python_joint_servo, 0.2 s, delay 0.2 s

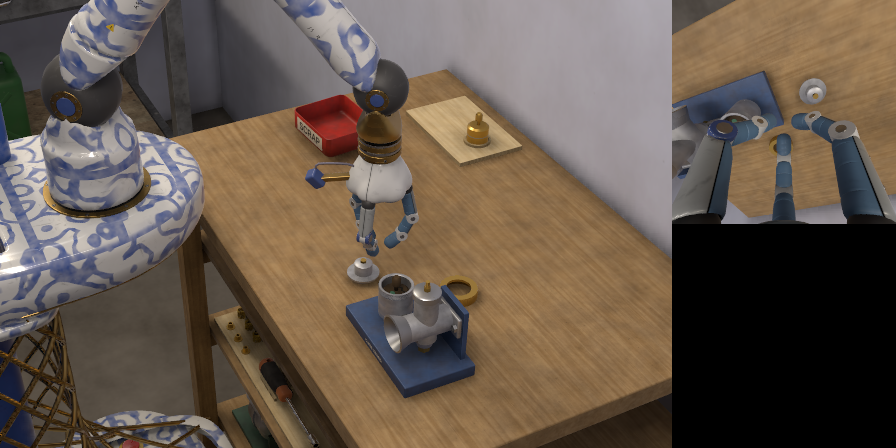R joints 40 29 2 112 -2 39 -76, 394 -267 109, 0 -1 -100, 77 64 0, 20, tips 0 -19 146, 16 9 145, -14 8 145. Torso joints 569. Base. Camera -232 -1397 1094, 36 72 -60, 90 -45 0
arm.servo_j([0.706, 0.500, 0.042, 1.957, -0.042, 0.679, -1.328])
arm.gripper.move(0.020)
arm.move_thumb(0.000, -0.019, 0.146)
arm.move_index(0.016, 0.009, 0.145)
arm.move_middle(-0.014, 0.008, 0.145)
torso.move(0.569)
base.move(0.000, 0.000, 0.000)

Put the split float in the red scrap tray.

arm.servo_j([0.820, 0.533, 0.040, 1.784, -0.028, 0.824, -1.460])
arm.gripper.move(0.024)
arm.move_thumb(0.000, -0.020, 0.147)
arm.move_index(0.017, 0.010, 0.146)
arm.move_middle(-0.017, 0.010, 0.146)
